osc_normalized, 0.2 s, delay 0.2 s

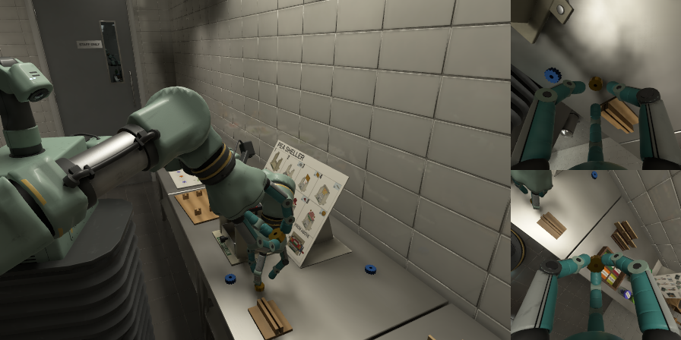R 526 -329 329, 55 11 -83, 48 -85 21, 20, tips 0 -18 146, 16 9 147, -15 9 147. L 546 -93 52, -17 -1 -98, 98 4 -17, 37, tips 0 27 147, 23 -13 146, -23 -14 146. Base. Camera 428 -771 618, 14 92 -37, 99 -16 -2

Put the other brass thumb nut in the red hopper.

[0.000, 0.000, 0.000, 0.000, 0.000, 0.000, 0.93, 0.000, 0.000, 0.000, 0.000, 0.000, 0.000, 0.000, 0.000, 0.000, -0.013, 0.004, -0.078, 0.000, 0.000, 0.000, 0.47, 0.000, 0.000, 0.000, 0.000, 0.000, 0.000, 0.000, 0.000, 0.000, 0.000, 0.000, 0.000]
